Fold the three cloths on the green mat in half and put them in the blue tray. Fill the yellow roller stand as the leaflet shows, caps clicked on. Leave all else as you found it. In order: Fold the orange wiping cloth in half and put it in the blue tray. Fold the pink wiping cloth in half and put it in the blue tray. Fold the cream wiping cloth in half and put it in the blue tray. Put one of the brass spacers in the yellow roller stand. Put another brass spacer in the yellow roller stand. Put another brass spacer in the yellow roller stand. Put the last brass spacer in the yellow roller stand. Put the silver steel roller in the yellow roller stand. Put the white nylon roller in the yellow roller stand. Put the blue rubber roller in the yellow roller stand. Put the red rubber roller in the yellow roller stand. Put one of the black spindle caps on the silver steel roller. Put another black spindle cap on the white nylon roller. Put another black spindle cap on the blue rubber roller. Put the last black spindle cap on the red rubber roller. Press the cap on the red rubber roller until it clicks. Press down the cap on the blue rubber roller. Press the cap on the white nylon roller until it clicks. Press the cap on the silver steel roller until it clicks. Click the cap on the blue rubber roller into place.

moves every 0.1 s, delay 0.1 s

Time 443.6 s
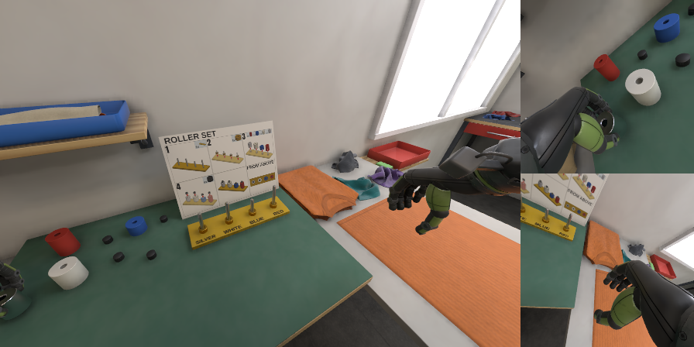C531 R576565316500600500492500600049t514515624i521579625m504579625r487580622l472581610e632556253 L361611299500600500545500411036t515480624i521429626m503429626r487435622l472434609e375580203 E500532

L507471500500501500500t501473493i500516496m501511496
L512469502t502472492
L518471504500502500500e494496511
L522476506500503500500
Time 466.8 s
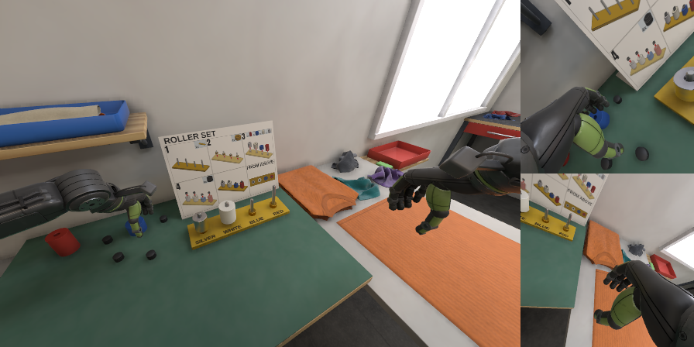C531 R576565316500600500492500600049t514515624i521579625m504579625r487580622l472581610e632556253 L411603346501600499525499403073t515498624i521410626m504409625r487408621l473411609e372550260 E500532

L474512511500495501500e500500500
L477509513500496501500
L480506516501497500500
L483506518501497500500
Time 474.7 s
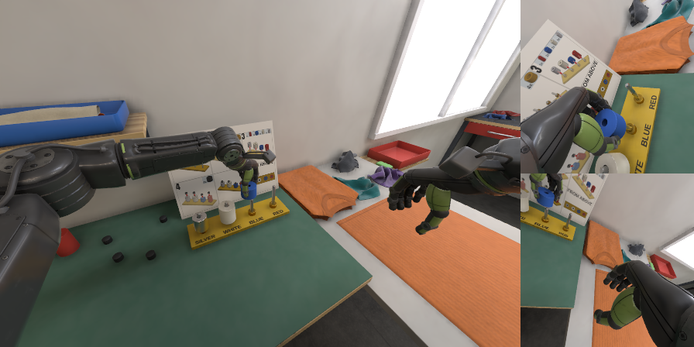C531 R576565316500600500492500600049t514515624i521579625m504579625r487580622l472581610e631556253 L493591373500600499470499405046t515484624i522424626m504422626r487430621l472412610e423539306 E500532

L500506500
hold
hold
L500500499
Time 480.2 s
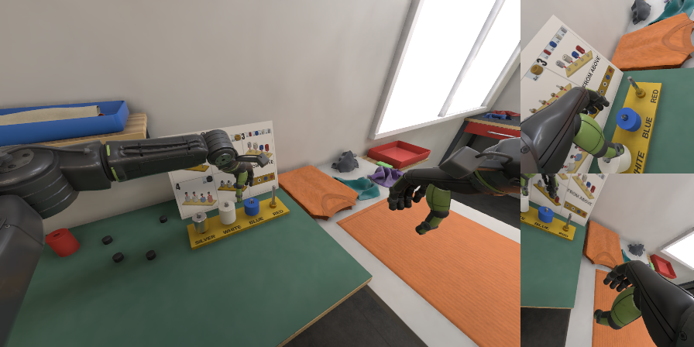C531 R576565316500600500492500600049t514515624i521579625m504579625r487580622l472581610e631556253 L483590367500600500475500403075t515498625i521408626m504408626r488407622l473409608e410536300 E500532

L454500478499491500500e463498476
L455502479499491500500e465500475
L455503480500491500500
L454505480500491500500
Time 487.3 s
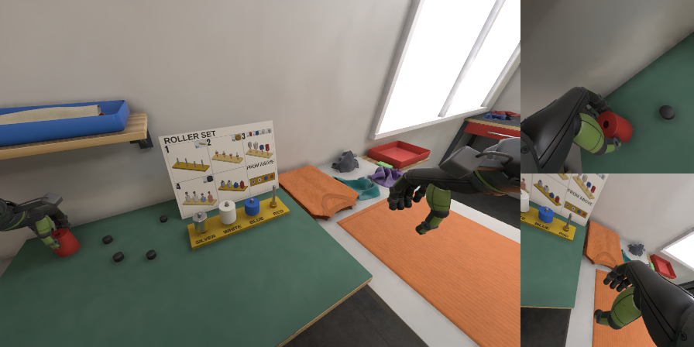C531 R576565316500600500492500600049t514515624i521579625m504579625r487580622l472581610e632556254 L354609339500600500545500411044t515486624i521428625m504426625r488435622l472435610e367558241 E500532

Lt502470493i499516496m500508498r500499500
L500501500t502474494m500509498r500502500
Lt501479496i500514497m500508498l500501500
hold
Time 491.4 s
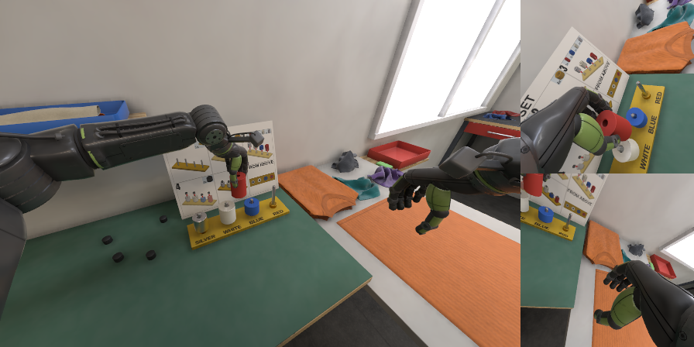C531 R576565316500600500492500600049t514515624i521579625m504579625r487580622l472581610e632555253 L489577369500600499469499405041t515483624i522428626m504426625r487435622l472431609e422533304 E500532

L541500520501508500500e544507514
L535499518501507500500e539507509
L529500515501506499500e535507507
L523502512501505499500
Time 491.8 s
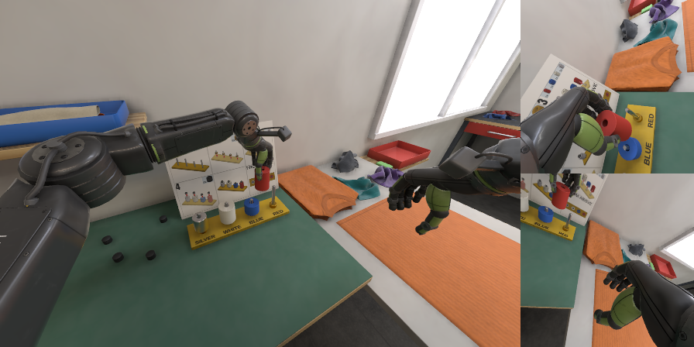C531 R576565316500600500493500600049t514515624i521579625m504579625r487580622l472581610e631555253 L506577378500600499458499409041t515483624i522428626m504426625r487435622l472431609e440536308 E500532

L518504509501504500500
L512504507501503500500
L506503504
L502501501
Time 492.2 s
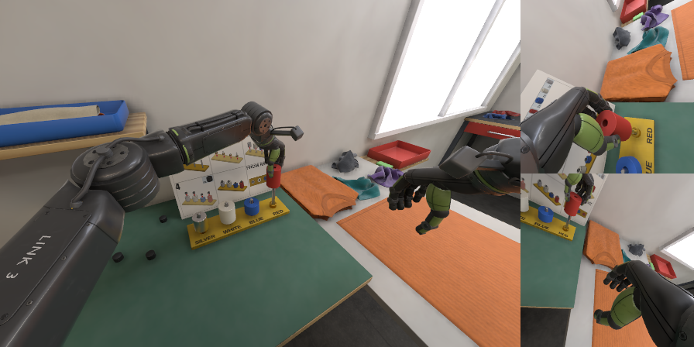C531 R576565316500600500492500600049t514515624i521579625m504579625r487580622l472581610e631555253 L514578383500600499453499412041t515483624i522428626m504426625r487435622l472431609e448539309 E500532

hold
hold
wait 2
L498499498
L497499498
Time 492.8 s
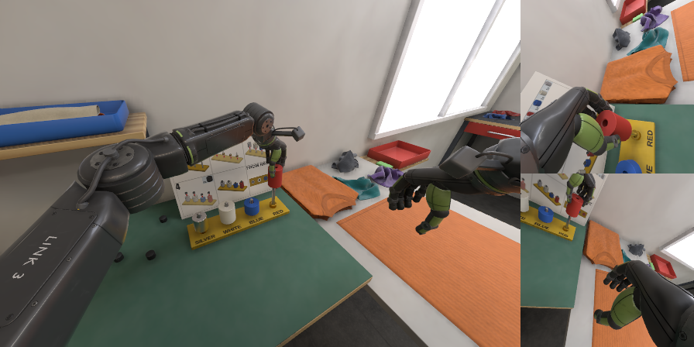C531 R576565316500600500492500600049t514515624i521579625m504579625r487580622l472581610e631555253 L514579383500600500453500412041t515483624i522428626m504426625r487435622l472431609e448539309 E500532

hold
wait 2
L499500499
L499501499
L499503499
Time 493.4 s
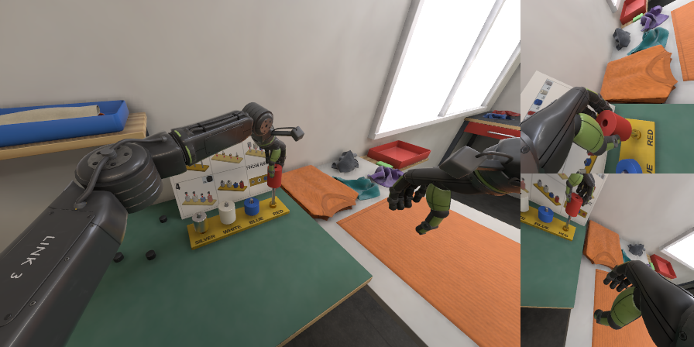C531 R576565316500600500492500600049t514515624i521579625m504579625r487580622l472581610e631555253 L514579383500600500453500412041t515483624i522428626m504426625r487435622l472431609e448539309 E500532

L498504499t503471493i498518496m501511497r500502499
L498504499
L499505499
L499506499
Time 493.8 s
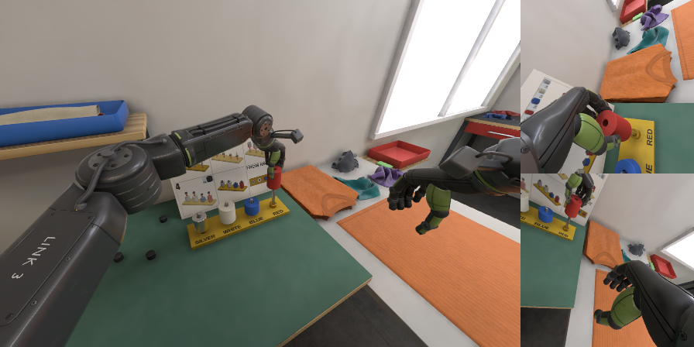C531 R576565316500600500492500600049t514515624i521579625m504579625r487580622l472581610e631555253 L514581383500600500453500412041t516483624i521428626m504426625r487435621l472431609e447540310 E500532

L499507499
L499507499
L499509499
L499512499t501470492i499518495m501510497
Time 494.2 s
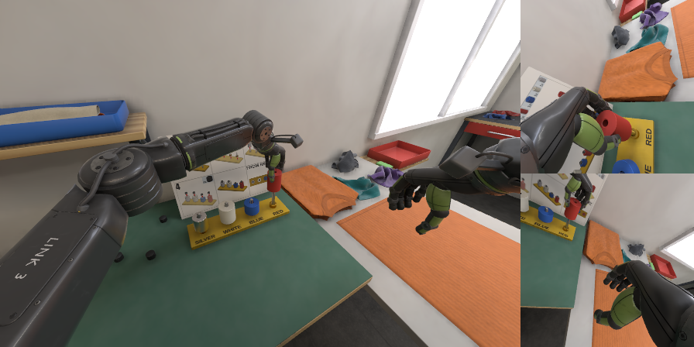C531 R576565316500600500492500600049t514515624i521579625m504579625r487580622l472581610e631555253 L514584383500600500453500412041t516483624i521428626m504426625r487435621l472431609e446541310 E500532

L499514499
L499516499
L499517499
L499518499
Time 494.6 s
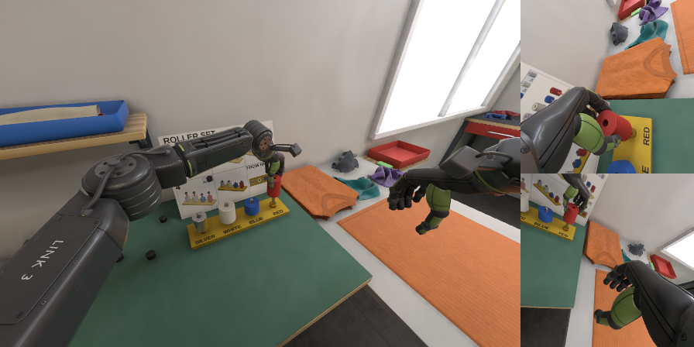C531 R576565316500600500492500600049t514515624i521579625m504579625r487580622l472581610e631555253 L514591383500600500453500412041t516483624i520428626m504426625r487435621l472431609e446545311 E500532

L499517499e499505501
L499516498t500470492
L499513498
L499510499
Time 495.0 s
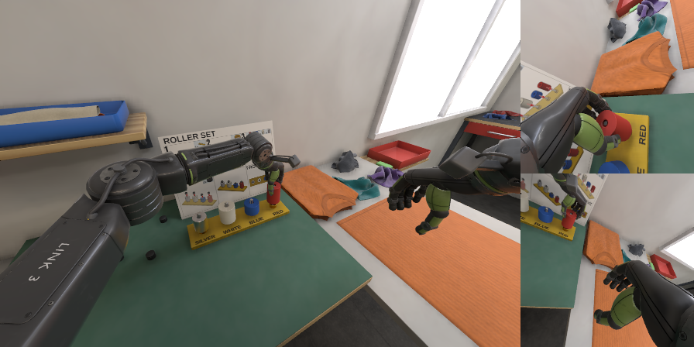C531 R576565316500600500492500600049t514515624i521579625m504579625r487580622l472581610e631555253 L514598383500600500453500412041t515483624i520428626m504426625r487435621l472431609e445548311 E500532

L499507499
L499504499
L499503499
hold
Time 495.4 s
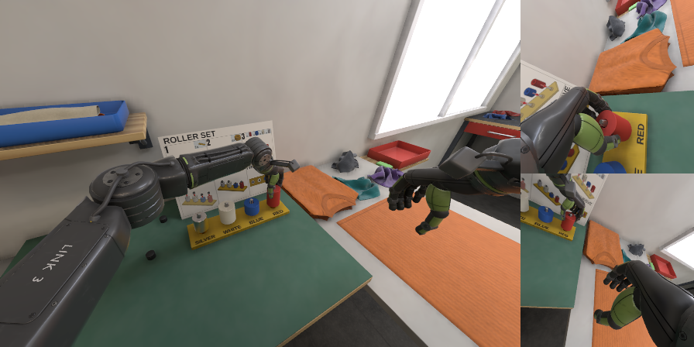C531 R576565316500600500492500600049t514515624i521579625m504579625r487580622l472581610e631555253 L514601383500600500453500412041t515483624i520428626m504426625r487435621l472431609e445549311 E500532

L499500499
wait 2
Lt500485497i500509498m500505498r500501500
Lt501500500i500501500m500501500r500501500
Lt500502500i500498500m500498500r500498500l500498500
Lt500503500i500496500m500496500r500495500l500495500
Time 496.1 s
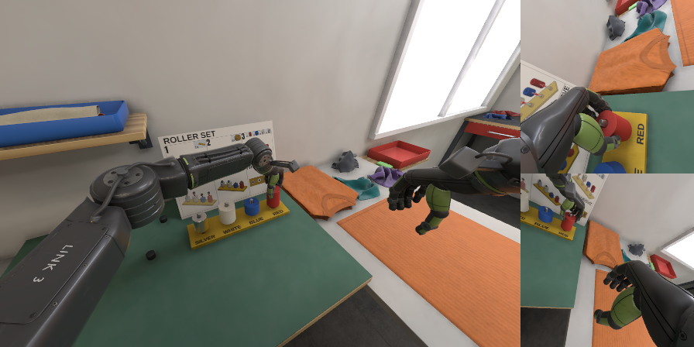C531 R576565316500600500492500600049t514515624i521579625m504579625r487580622l472581610e631555253 L514601383500600500453500412045t516485625i521426626m504425625r487435621l472431609e445549311 E500532

Lt499508500i500489500m500489500r500487500l500484500
Lm500491500r500486501l501486500
L499501499t500503500m500495500r500487500
Ll500496499
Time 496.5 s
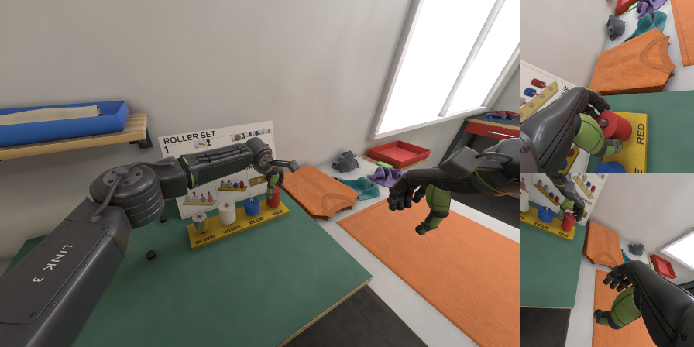C531 R576565316500600500492500600049t514515624i521579625m504579625r487580622l472581610e631555253 L514601383500600500453500412061t515492625i521416626m504416625r487420622l473416610e445549311 E500532

Lt500498500i500500499
hold
hold
hold
L499494499
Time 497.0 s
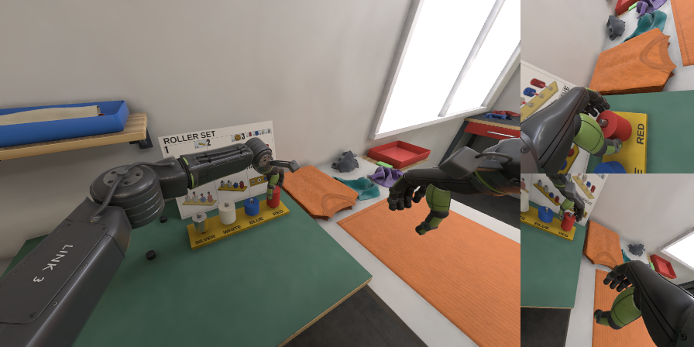C531 R576565316500600500492500600049t514515624i521579625m504579625r487580622l472581610e631555253 L514601383500600500453500412060t515490625i521416625m504416625r487416621l472413609e445549311 E500532

L499487499
L499480499
L498478498t500499500i500501501r500501500l500502500
L494478496t500494500i500504501m500502500
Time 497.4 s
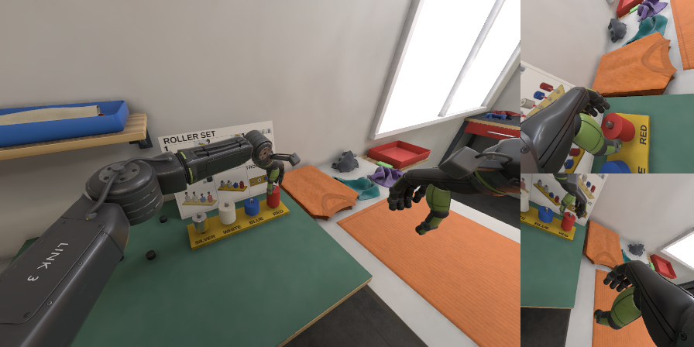C531 R576565316500600500492500600049t514515624i521579625m504579625r487580622l472581610e631555253 L514593383500600500453500412059t515490625i521416625m504416625r487416621l472414609e445546311 E500532

L488482494t500497500i500504500m500504500r500503500l500503500
L480489490500498500500t500492499i500504499m500503499e477488496
L473497485500495500500t500498500i500502500m500504500r500503500l500503500e468488494
L465500480500492500500t500494500i500504500m500502500e460488491
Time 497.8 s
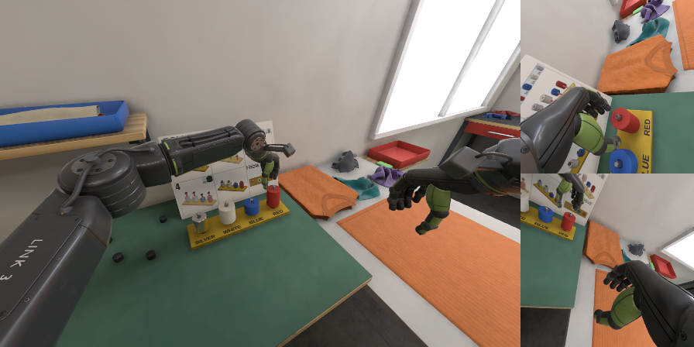C531 R576565316500600500492500600049t514515624i521579625m504579625r487580622l472581610e631555253 L506588379500600500457500410048t515483624i521421625m504420625r487419621l472417609e435541309 E500532

L458501476499489500500t499500500i500502500m500503500r500503500l500503500e456490488
L454501475499488500500t500494500i500503500m500501500e455490484
L453501474499488500500t500501500m500503500r500503500l500503500e456491481
L455501475500489500500t500496500i500503500m500501500e459494480
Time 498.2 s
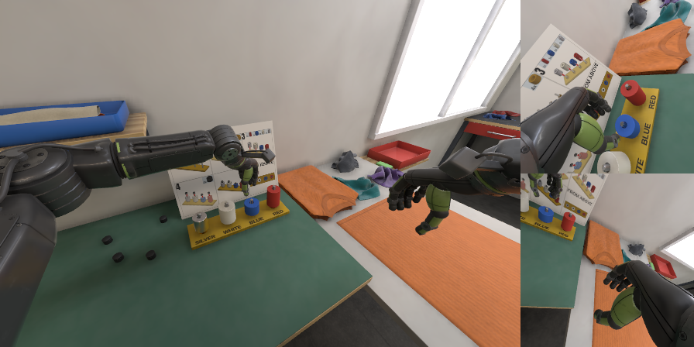C531 R576565316500600500492500600049t514515624i521579625m504579625r487580622l472581610e632555253 L486588368500600500473500404042t515480624i521424625m504422625r487422621l472421609e415536302 E500532

L457502476500490500500t500501500i501500500m500499500r500502500e463498480
L457502477499490500500t500501500m500502500e465498478
L457503477499491500500t500501500i501500500m500500501r500502500l501501500e467500477
L458504477499491500500i500501500m500503500r500501500e467502475
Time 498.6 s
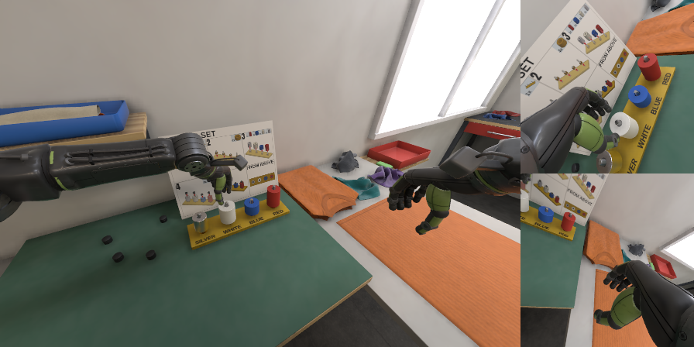C531 R576565316500600500492500600049t514515624i521579625m504579625r487580622l472581610e632555253 L468589358501600500488500401042t515481624i522425625m504424625r487424621l472422609e399535293 E500532

L458505476499491500500i499500500m500501500r500501500l500502500
L459505477500492501500t500495499i499502499m500502499r500501500
L460506478500492501500t500499500i499500500
L462508479499492500500t500496500i500503500m500502500
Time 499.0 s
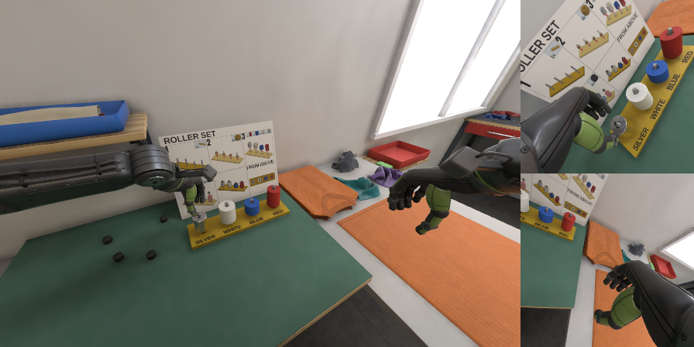C531 R576565316500600500492500600049t514515624i521579625m504579625r487580622l472581610e632555253 L450591348500600500501500400037t515478624i521426625m504425625r487426621l472424609e386539281 E500532

L462510479499493500500t501492499i500505500m500503500
L463513479500494500500t500502500i501500500m500501500e479510469
L463518479500494500500i500498500
L467520481499494500500
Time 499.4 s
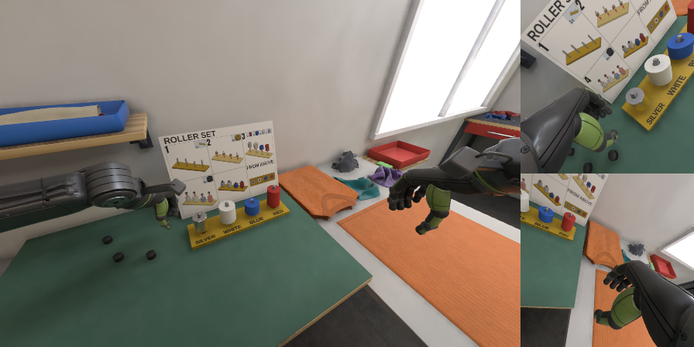C531 R576565316500600500492500600049t514515624i521579625m504579625r487580622l472581610e632555253 L433596339501600500511500401036t515478624i521427625m504427625r487426621l472424609e375544267 E500532

L471522484499495501500
L478522488500496501500
L484522491500496500500
L488522493500497500500
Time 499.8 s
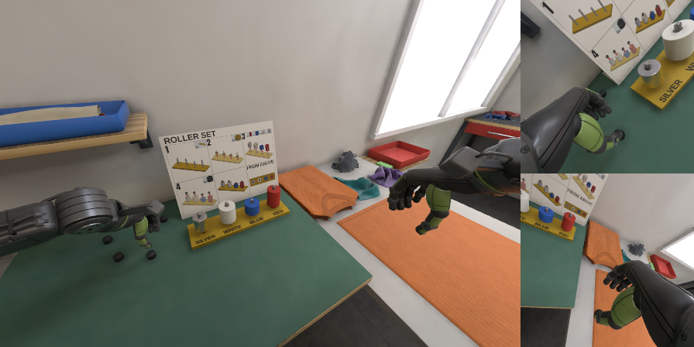C531 R576565316500600500492500600049t514515624i521579625m504579625r487580622l472581610e632555253 L423606333501600500519500402038t515480624i521427625m504427625r487426621l472424609e371551257 E500532

L492522495500498500500
L495519497
L498513499
L499507499
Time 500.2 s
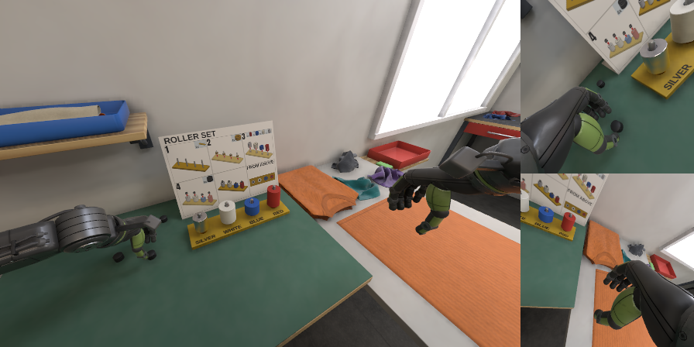C531 R576565316500600500492500600049t514515624i521579625m504579625r487580622l472581610e632555253 L421613332501600500520500402038t515480624i521427625m504427625r487426621l472424609e370553256 E500532

hold
hold
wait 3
L501501501
hold
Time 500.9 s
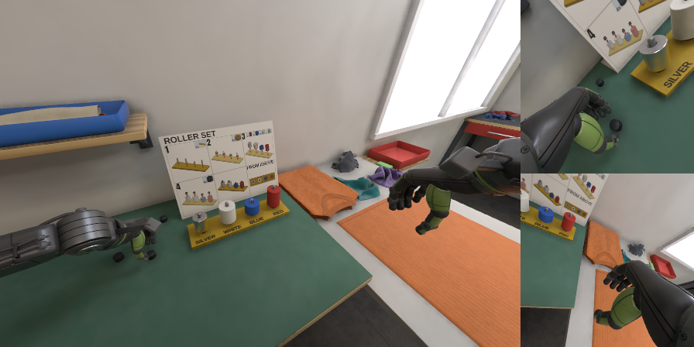C531 R576565316500600500492500600049t514515624i521579625m504579625r487580622l472581610e632555253 L421614332501600500520500402038t515480624i521427625m504427625r487426621l472424609e370554256 E500532

hold
hold
L500507500
L500512500
L500515500
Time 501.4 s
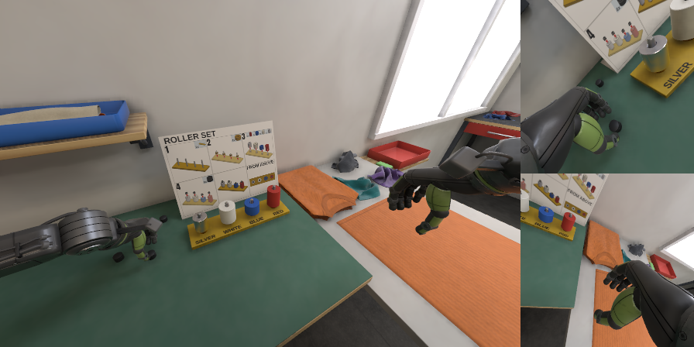C531 R576565316500600500492500600049t514515624i521579625m504579625r487580622l472581610e632555253 L421616332500600500520500402038t515480624i521427625m504427625r487426621l472424609e370554256 E500532

L501513500
L500508499
L500503499
hold
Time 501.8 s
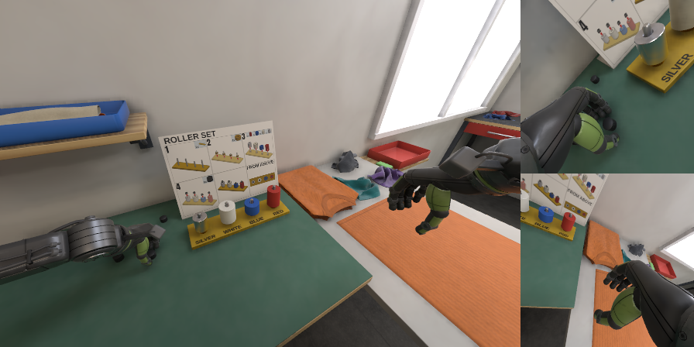C531 R576565316500600500492500600049t514515624i521579625m504579625r487580622l472581610e632555253 L421620332500600500520500402038t515480624i521427625m504427625r487426621l472424609e370555257 E500532

hold
Lt500495500i500504500m500504500r500505500l500506500
hold
Li500504500m500504500r500505500l500506500
Lt500496500i500504500m500504500r500505500l500505500
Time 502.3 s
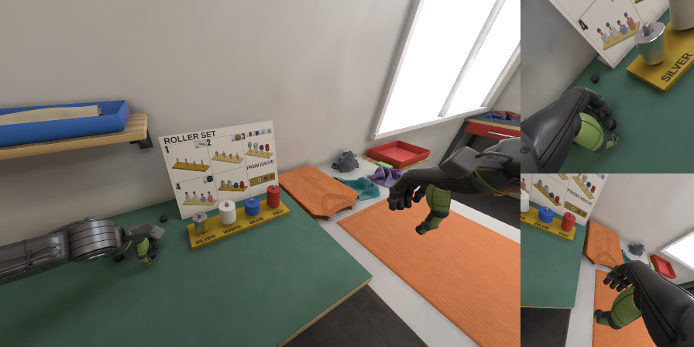C531 R576565316500600500492500600049t514515624i521579625m504579625r487580622l472581610e632555253 L421620332500600500520500402031t515476624i521430625m504430625r487430621l472429609e370555257 E500532

Li500504500m500504500r500504500l501505500
Lt500497500i500504500m500504500r500505500l501505500
Lt500496500i500504500m500504500r500505500l500505500
L500501500t500496500i500504500m500504500r500505500l500504500
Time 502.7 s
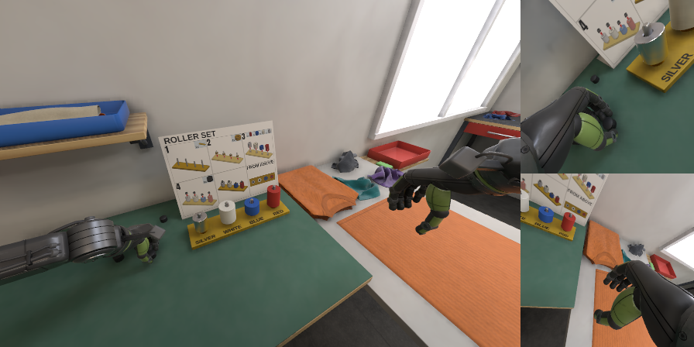C531 R576565316500600500492500600049t514515624i521579625m504579625r487580622l472581610e632555253 L421620332500600500520500402022t515472624i521435625m504435625r487436621l473436609e370555257 E500532

Lt500496500i500504500m500504500r500505500l500504500
Lt500501500i500505500m500499500r500505500l500504500
Lt500492498i500503499m500502499r500502500l500501500
Lt502476491i500510496m500506497
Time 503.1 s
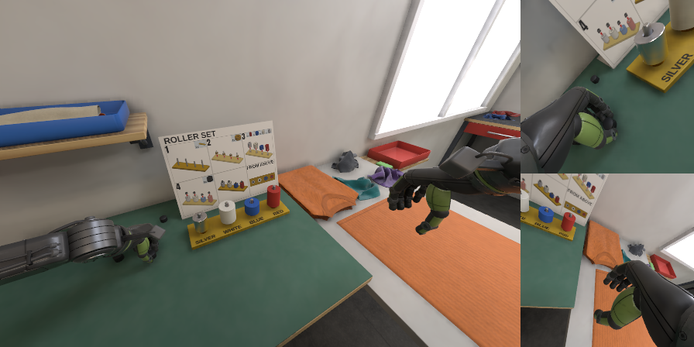C531 R576565316500600500492500600049t514515624i521579625m504579625r487580622l472581610e632555253 L421620332500600500520500402019t515472625i521439626m504437625r487442621l472441609e370555257 E500532

Lt504464484i499516493m500510496
Lt503473489i499514495m500508497
Li499516494m501510496
Lt502476490
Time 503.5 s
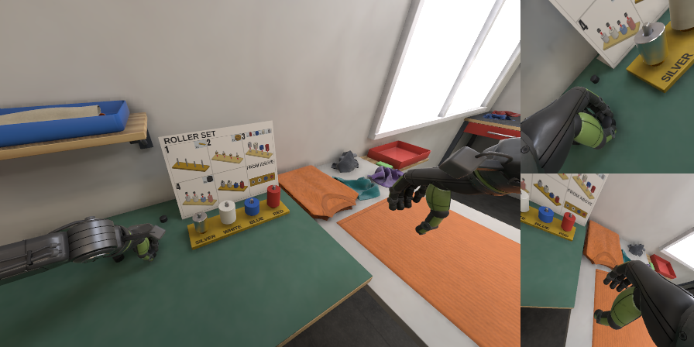C531 R576565316500600500492500600049t514515624i521579625m504579625r487580622l472581610e632555253 L421620332500600500520500402014t516466623i521438625m503436625r487442621l472440609e370555257 E500532

hold
hold
L500494500
L500487500
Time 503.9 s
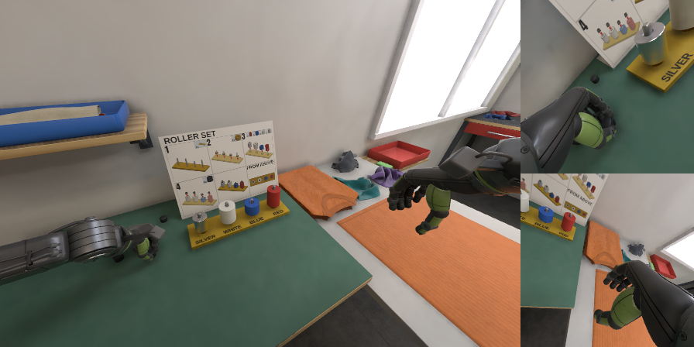C531 R576565316500600500492500600049t514515624i521579625m504579625r487580622l472581610e632555253 L421619332500600500520500402014t516466623i521438625m504436625r487442621l472440609e370555257 E500532

L501480501500501500500
L503475502500502500500e502491501
L508471505500503500500
L515468508500503500500
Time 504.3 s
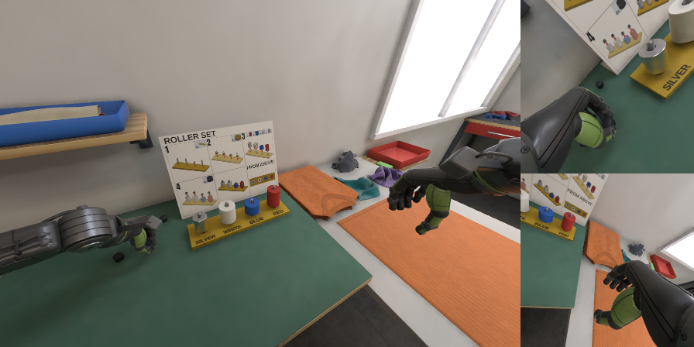C531 R576565316500600500492500600049t514515624i521579625m504579625r487580622l472581610e632555253 L422610333501600500518500402014t516466623i521438625m504436625r487442621l472440609e371551257 E500532

L521470513500504500500
L526475516499505500500
L530481518500506500500
L532487520500507500500t501476491m501512495e519483530
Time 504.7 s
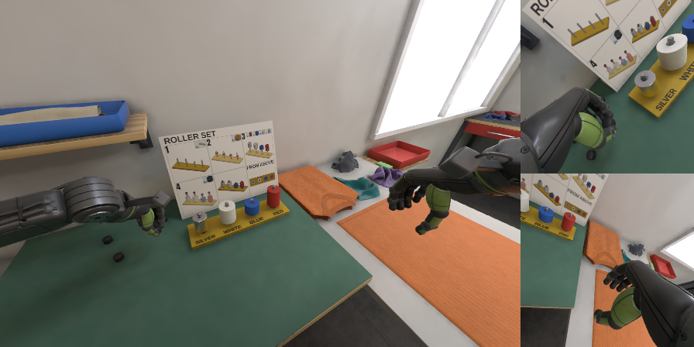C531 R576565316500600500492500600049t514515624i521579625m504579625r487580622l472581610e632555253 L432597339500600499512499401014t516466623i521438625m504436625r487442621l472440609e376545268 E500532

L533492521500507500500
L534493521501506500500
L529496518500505500500
L523499513500504500500
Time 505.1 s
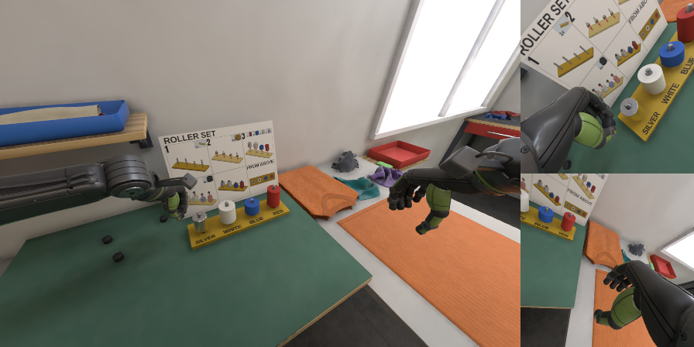C531 R576565316500600500492500600049t514515624i521579625m504579625r487580622l472581610e632555253 L446593348500600499502499400015t515467624i521439625m504436625r487442621l472440609e385539280 E500532

L517503509
L512506507501501500500
L507506504
L503505501
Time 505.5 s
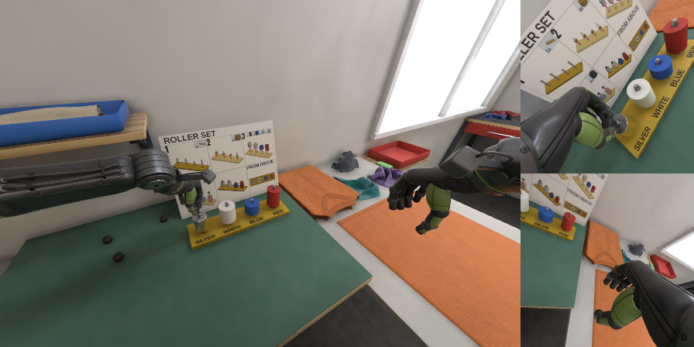C531 R576565316500600500492500600049t514515624i521579625m504579625r487580622l472581610e632555253 L453594352500600499499499400015t515467624i521439625m504436625r487442621l472440609e389539285 E500532

L501504500
hold
hold
hold
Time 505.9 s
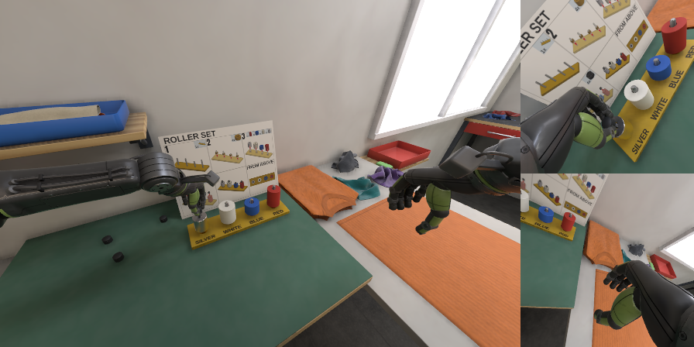C531 R576565316500600500492500600049t514515624i521579625m504579625r487580622l472581610e632555253 L454595352500600500499500400015t515467624i521439625m504436625r487442621l472440609e390540286 E500532

hold
L500501499
L500502499
L500503499
L500504500
L499504500
L499505499e501497500
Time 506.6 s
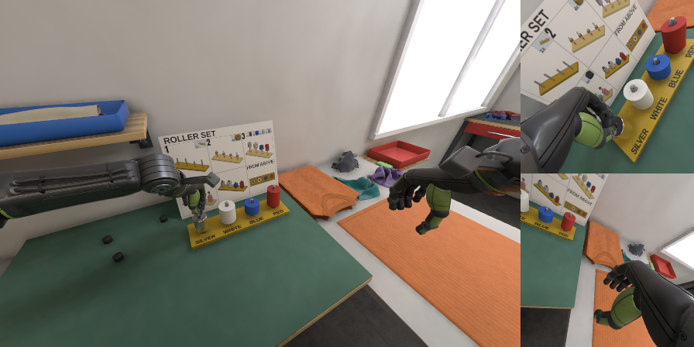C531 R576565316500600500492500600049t514515624i521579625m504579625r487580622l472581610e632555253 L454596352500600500499500400015t515467624i521439625m504436625r487442621l472440609e390540286 E500532

L500505499e500498500
L500504500
L499503500
hold
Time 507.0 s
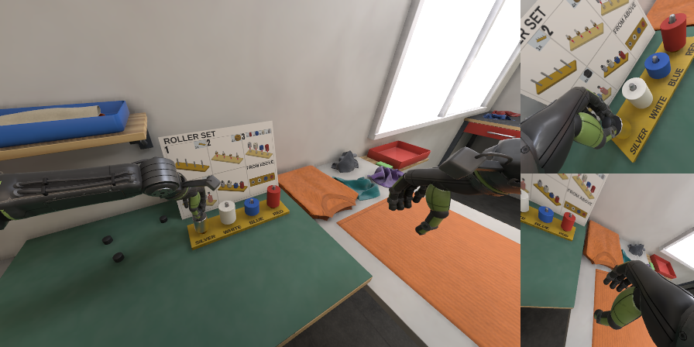C531 R576565316500600500492500600049t514515624i521579625m504579625r487580622l472581610e632555253 L454598352500600500499500400015t515467624i521439625m504436625r487442621l472440609e390540286 E500532

hold
L500502499
L500504499
L499504500
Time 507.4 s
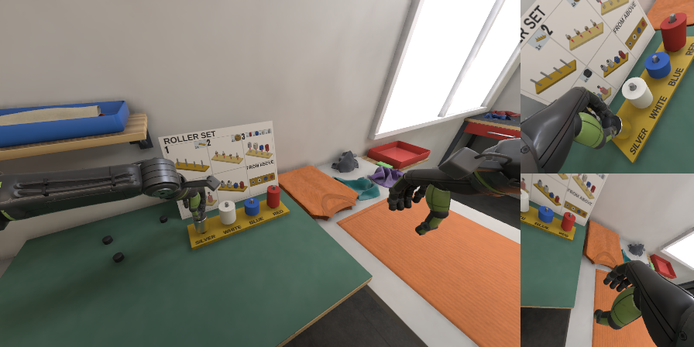C531 R576565316500600500492500600049t514515624i521579625m504579625r487580622l472581610e632555253 L454599352500600500499500400015t515467624i521439625m504436625r487442621l472440609e390541286 E500532

L499503500
Lt504473489m500512494
Lt504470486i499517493m500513494
Lt505466484i499519493m501514494
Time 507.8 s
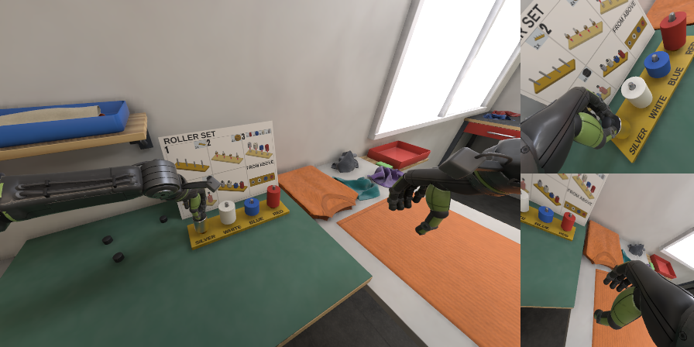C531 R576565316500600500492500600049t514515624i521579625m504579625r487580622l472581610e632555253 L454599352500600500499500400014t516467624i521439625m504437625r487442621l472440609e390541286 E500532

Lt504465483i499520492m501514494
L499503499
hold
L499504500
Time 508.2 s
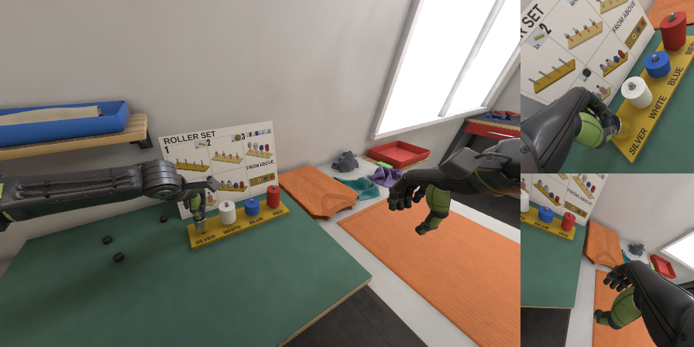C531 R576565316500600500492500600049t514515624i521579625m504579625r487580622l472581610e632555253 L454599352500600500498500400013t517466623i519439625m503437625r487442621l472440609e389541286 E500532

L499505500
L499506499t501466483i501521491
hold
hold
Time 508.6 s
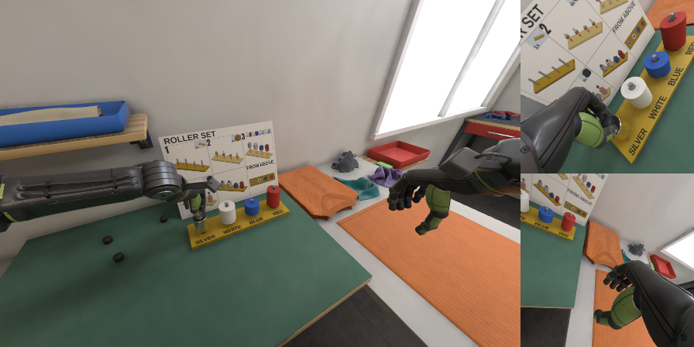C531 R576565316500600500492500600049t514515624i521579625m504579625r487580622l472581610e632555253 L454600353500600500498500400012t518466623i519439625m503438624r487442621l472440609e390541286 E500532

L499506499
L499507499
L499508499t500467484
L498509499
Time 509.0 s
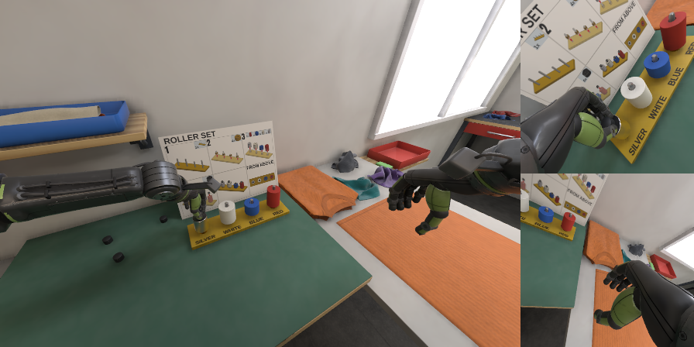C531 R576565316500600500492500600049t514515624i521579625m504579625r487580622l472581610e632555253 L454600353500600501499501400012t517466623i519440625m503438624r487442621l472440609e390541286 E500532

hold
hold
L498510499t499467484i501520492m502514494
L498511499
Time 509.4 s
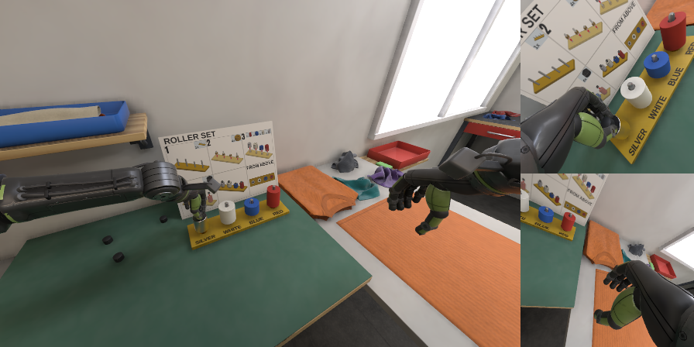C531 R576565316500600500492500600049t514515624i521579625m504579625r487580622l472581610e632555253 L454600353500600501498501400012t517466623i520440624m503438624r487442621l472440609e389542287 E500532

L498511499
L498511500t499467484i497513494m501515493
L498511500
hold
